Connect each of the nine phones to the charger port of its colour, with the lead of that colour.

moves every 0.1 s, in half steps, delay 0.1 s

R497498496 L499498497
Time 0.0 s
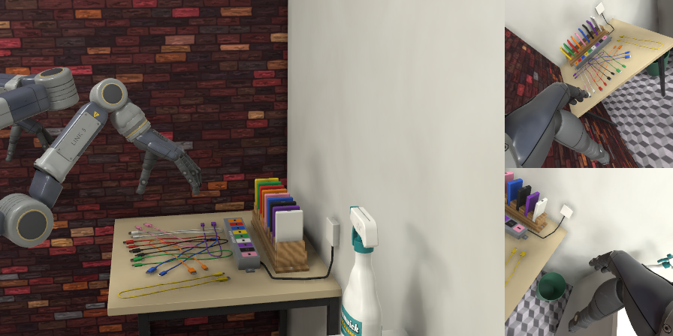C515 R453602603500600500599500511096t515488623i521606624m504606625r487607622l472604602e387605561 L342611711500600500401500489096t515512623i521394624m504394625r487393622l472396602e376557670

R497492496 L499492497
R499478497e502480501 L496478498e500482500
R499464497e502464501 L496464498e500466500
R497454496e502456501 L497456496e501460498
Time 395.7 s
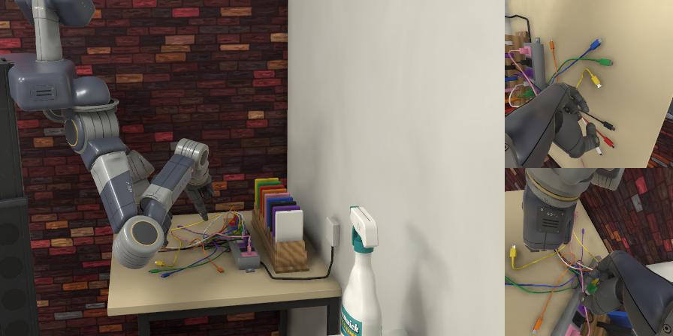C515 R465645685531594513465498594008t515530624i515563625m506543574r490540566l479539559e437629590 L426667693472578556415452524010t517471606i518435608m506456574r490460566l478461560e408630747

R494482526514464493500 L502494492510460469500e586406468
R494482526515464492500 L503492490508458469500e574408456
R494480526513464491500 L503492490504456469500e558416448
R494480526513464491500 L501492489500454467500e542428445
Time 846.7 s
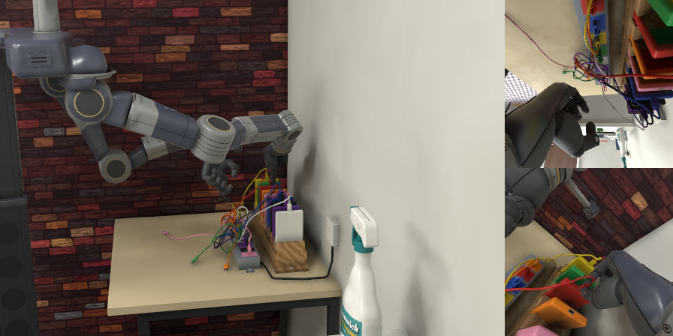C515 R513636738502599516476485596000t515541623i516556625m507545563r490543556l478542551e475584645 L485630709553501415533408519008t517469606i518436608m507456575r490460566l479461559e395625736

R494514499494510499500t505526488i505473486
R496514500491512500500i506472486
R496514500490512502500i505472485
R496514500491510500500
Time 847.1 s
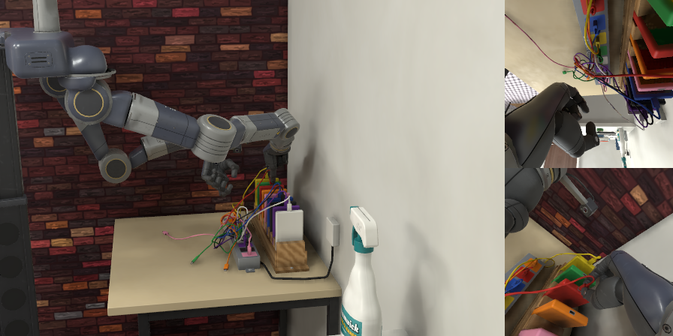C515 R513636738503599512483489598000t514541623i516556625m507545563r490543556l478542551e475584644 L485630709553501415533408519008t517469606i518436608m507456575r490460566l479461559e395625736

R496514498491508500500
hold
R495514497
hold
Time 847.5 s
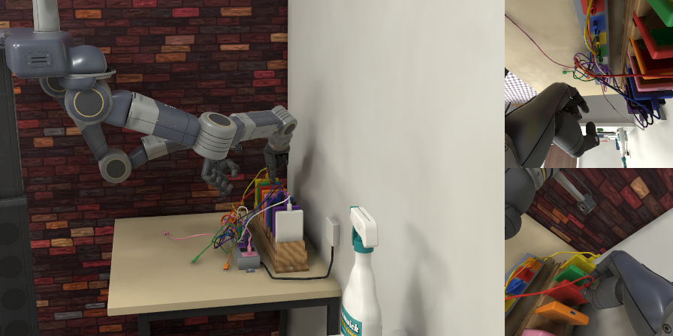C515 R513636738504600508488492599000t514541623i517556625m507545563r490543556l478542551e475582644 L485630709553501415533408519008t517469606i518436608m507456575r490460566l479461559e395625736

hold
Rt507526488
R495514497499502502500
R495516496498504504500
R497516496498504504500
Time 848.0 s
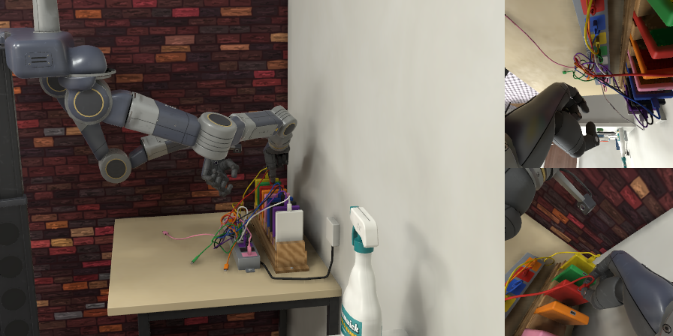C515 R513636738503600508488492599000t515541623i517556625m507545563r490543556l478542551e475582644 L485630709553501415533408519008t517469606i518436608m507456575r490460566l479461559e395625736

R495516496498504499500
R493516497498504495500
R495518497498502499500
R497518496497500505500
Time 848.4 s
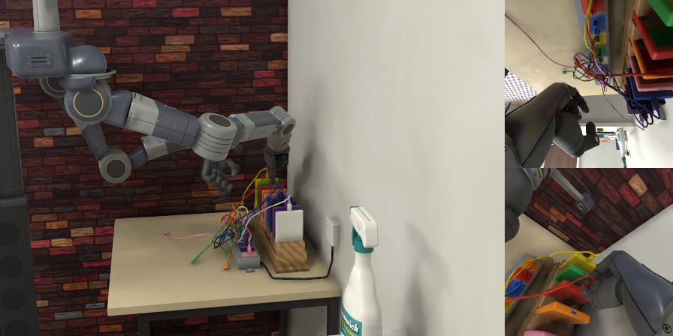C515 R513636738505600508491492599000t515541623i517556625m507545563r490543556l478542551e476583643 L485630709553501415533408519008t517469606i518436608m507456575r490460566l479461559e395625736

hold
R495518497498500499500
hold
hold
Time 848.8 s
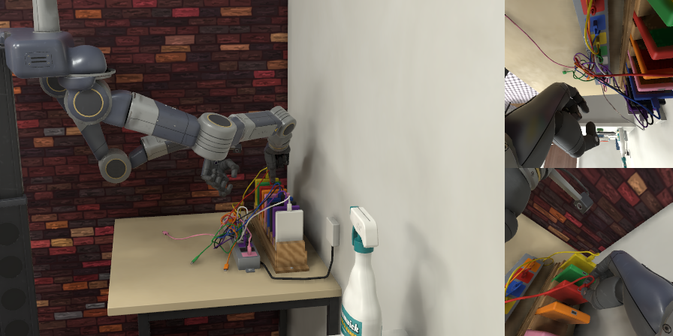C515 R513636738503600508492492599000t515541623i517556625m507545563r490543556l478542551e475583643 L485630709553501415533408519008t517469606i518436608m507456575r490460566l479461559e395625736

R495518496502500501500
R496518494505500503500
R496518494505498503500
R496518494505498503500t508526488e495512491
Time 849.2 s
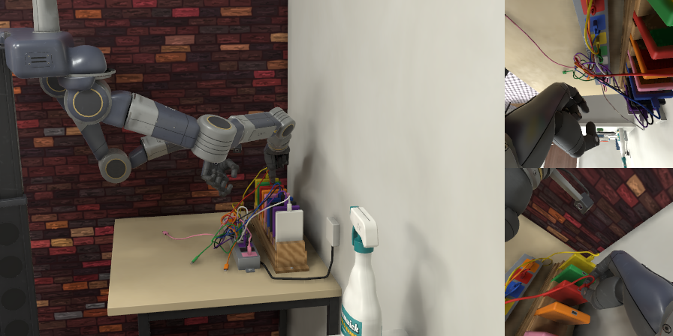C515 R513636737503599511492490599000t515541623i517556625m507545563r490543556l478542551e475584642 L485630709553501415533408519008t517469606i518436608m507456575r490460566l479461559e395625736

R495520493505500503500e498510490
R495520493504500502500e496512494
hold
hold
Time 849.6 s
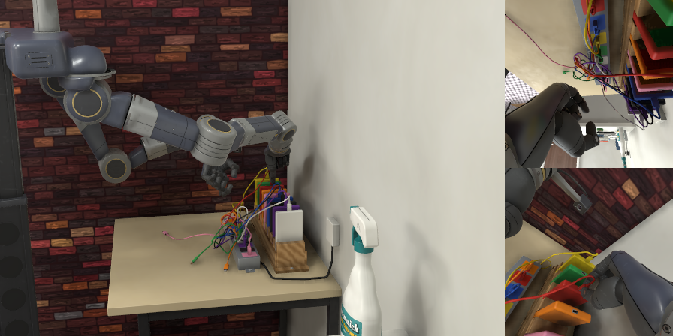C515 R513636737502599516492485598000t515541623i517556625m507545563r490543556l478542551e475585639 L485630709553501415533408519008t517469606i518436608m507456575r490460566l479461559e395625736

hold
R494518499497502501500
R494520499497504501500
R496520498496504503500
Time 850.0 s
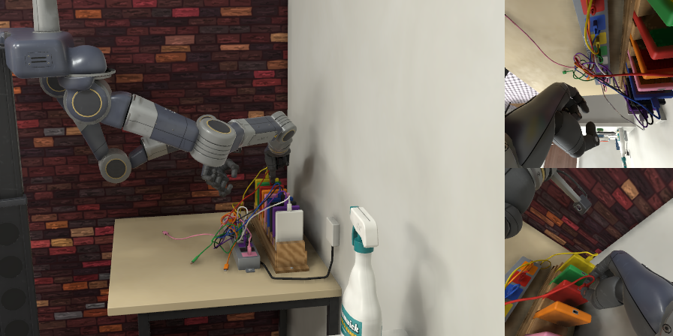C515 R513636737502599516493484599000t515541623i517556625m507545563r490543556l478542551e475585639 L485630709553501415533408519008t517469606i518436608m507456575r490460566l479461559e395625736

hold
R495520497496502500500
R494520499496502498500
hold
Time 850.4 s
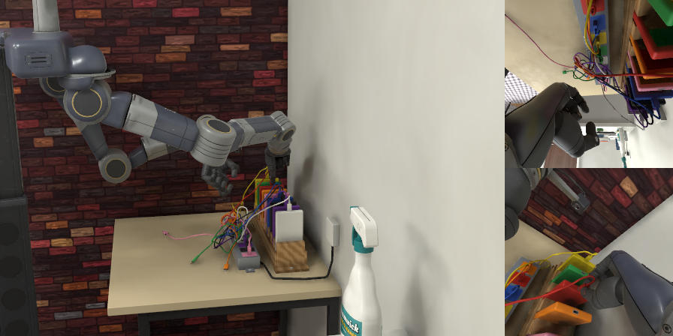C515 R513636737502599515495485599000t515541623i517556625m507545563r490543556l478542551e475585639 L485630709553501415533408519008t517469606i518436608m507456575r490460566l479461559e395625736

R495522497497500501500
hold
hold
R495522497499498502500
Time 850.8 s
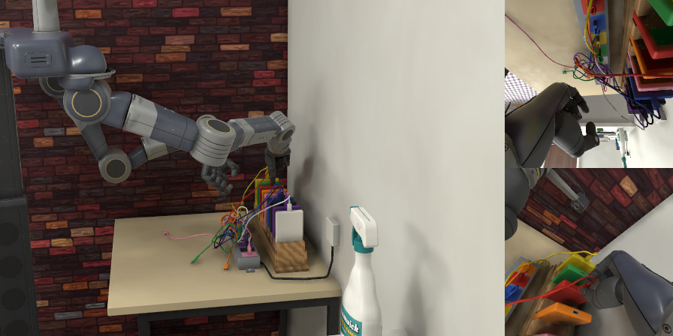C515 R513636737503599515496485599000t515541623i517556625m507545563r490543556l478542551e475585639 L485630709553501415533408519008t517469606i518436608m507456575r490460566l479461559e395625736

hold
R493522497496496498500t503526487
hold
R493524497
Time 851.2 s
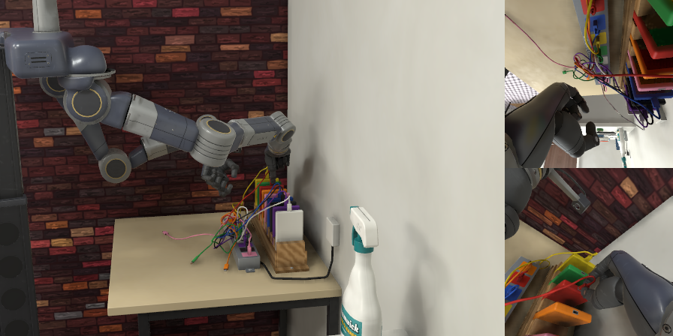C515 R513636737503599515494485599000t514542623i517556625m507545563r490543556l478542551e475585639 L485630709553501415533408519008t517469606i518436608m507456575r490460566l479461559e395625736

R495522496499498502500
R495522496
R495522497496500498500t506523489i505471485
Rt505524488
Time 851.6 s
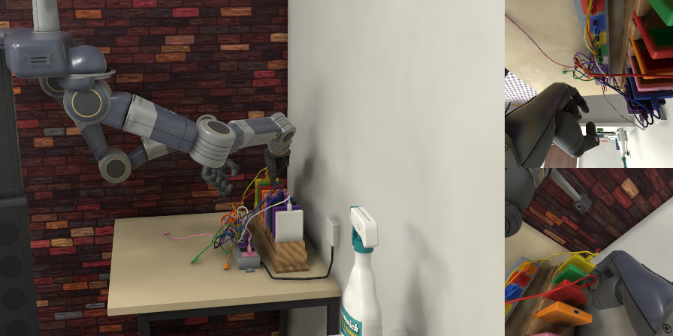C515 R513637737503599516494484599000t513543622i517557626m507545563r490543556l478542551e475586639 L485630709553501415533408519008t517469606i518436608m507456575r490460566l479461559e395625736

hold
hold
R495522496499498497500
R494522495503498493500
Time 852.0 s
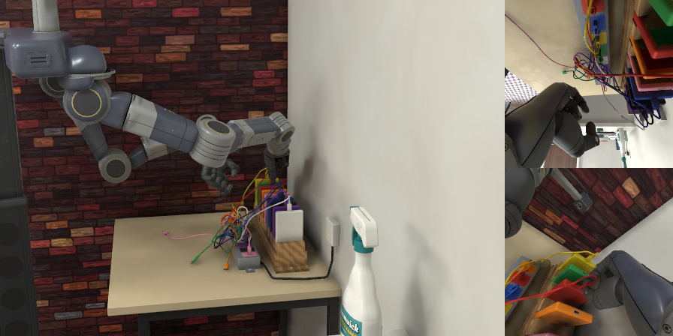C515 R513637737504599516494485599000t513543622i516557626m507545563r490543556l478542551e475586639 L485630709553501415533408519008t517469606i518436608m507456575r490460566l479461559e395625736

R492522494503500490500
R492522494503500490500
R495520496500502500500
R497520496496502509500
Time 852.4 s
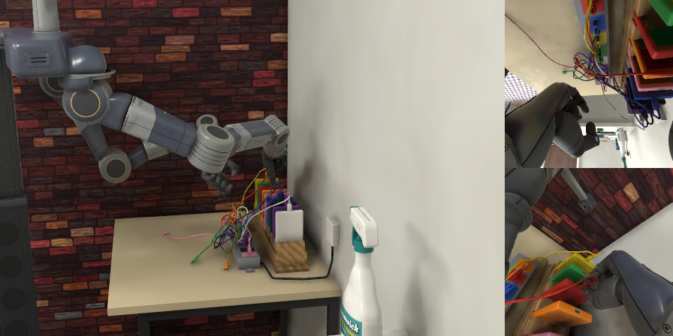C515 R513637737510597520493481598000t512544622i516558626m507545563r490543556l478542551e474588635 L485630709553501415533408519008t517469606i518436608m507456575r490460566l479461559e395625736

R495520497497500501500
R493520497499498493500
R495520496498498499500
R497520496496500509500
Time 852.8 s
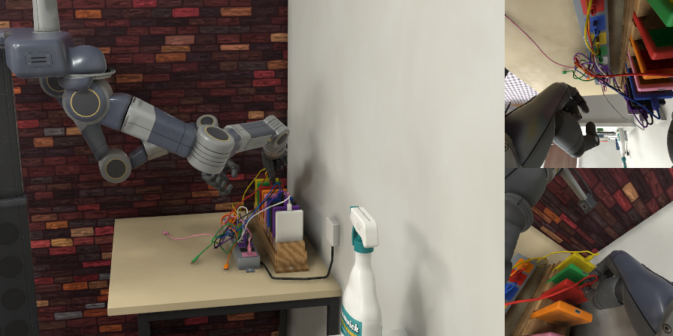C515 R513637737511597520493481598000t512544622i516558626m507545563r490543556l478542551e474588634 L485630709553501415533408519008t517469606i518436608m507456575r490460566l479461559e395625736

R496520498496500505500
R495520497497500496500
hold
hold
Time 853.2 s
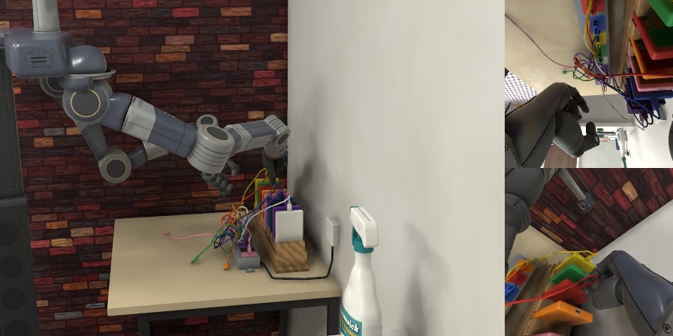C515 R513637737510598519494481598000t512544622i516558626m507545563r490543556l478542551e474588635 L485630709553501415533408519008t517469606i518436608m507456575r490460566l479461559e395625736

hold
R496516498494500504500
R497510501490502506500
R499506502490502506500
